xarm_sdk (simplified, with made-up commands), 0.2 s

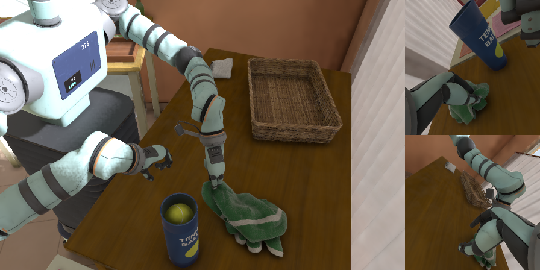R 437 -176 952, 6 13 -99, 48 87 14, 26, tips 13 13 105, 13 66 105, 5 37 63. L 558 -119 891, -4 8 -100, -60 80 9, 0, tips 14 -38 105, 14 -52 106, 5 -38 53. Base. Camera 688 -555 1514, -25 67 -70, 94 35 0
right.set_servo_cartesian([436.9, -175.8, 952.3, 171.9, -0.4, 151.3])
right.set_gripper_position(273)
right.move_thumb(12.8, 12.8, 104.5)
right.move_index(13.1, 65.8, 105.2)
right.move_middle(4.9, 36.8, 62.8)
left.set_servo_cartesian([557.6, -119.1, 890.7, 175.0, 0.6, -143.3])
left.set_gripper_position(0)
left.move_thumb(13.6, -37.8, 105.1)
left.move_index(14.0, -52.1, 105.6)
left.move_middle(5.4, -37.6, 53.1)
base.move(0.0, 0.0, 0.0)

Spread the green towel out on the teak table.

right.set_servo_cartesian([438.3, -172.6, 952.3, 172.0, 0.0, 151.7])
right.move_thumb(12.7, 13.6, 104.5)
right.move_index(13.1, 65.9, 105.2)
right.move_middle(4.9, 36.8, 62.9)
left.set_servo_cartesian([546.5, -102.1, 942.3, 172.9, 0.4, -144.7])
left.set_gripper_position(4)
left.move_thumb(14.3, -53.8, 99.0)
left.move_index(15.7, -37.5, 100.5)
left.move_middle(5.4, -38.0, 52.4)
base.move(0.0, -0.1, 0.0)
